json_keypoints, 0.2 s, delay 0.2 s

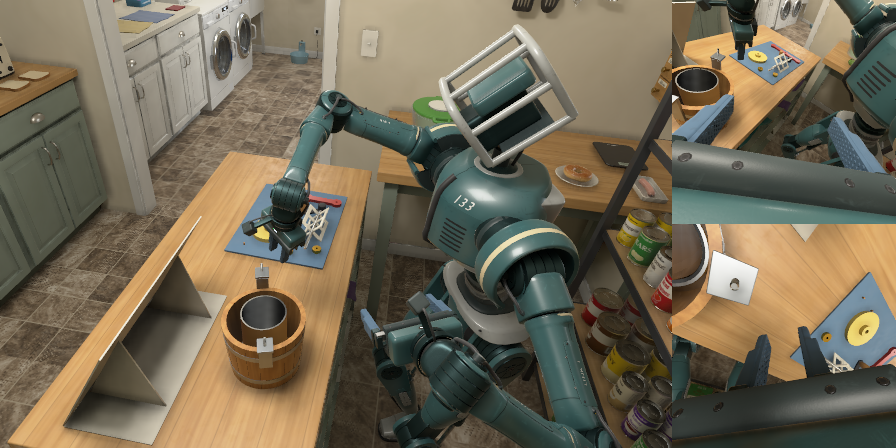R 492 -85 1044, 9 -26 -96, 54 -80 27, 33. L 313 263 1192, 6 -93 -35, -99 -9 8, 110. Base. Camera 553 764 1772, -18 -78 -60, -98 18 6
{"right": {"points": [481.0, -53.3, 1159.2, 477.5, -63.5, 1036.8, 506.0, -106.0, 1051.1]}, "left": {"points": [306.3, 374.6, 1234.2, 248.4, 256.7, 1197.1, 377.5, 268.5, 1186.4]}, "base": [0.0, 0.0, 0.000]}

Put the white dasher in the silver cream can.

{"right": {"points": [486.0, -126.8, 1106.6, 440.5, -155.0, 996.0, 481.8, -186.8, 999.5]}, "left": {"points": [306.3, 374.5, 1234.3, 248.5, 256.6, 1197.2, 377.5, 268.4, 1186.4]}, "base": [-0.1, 0.0, 0.000]}
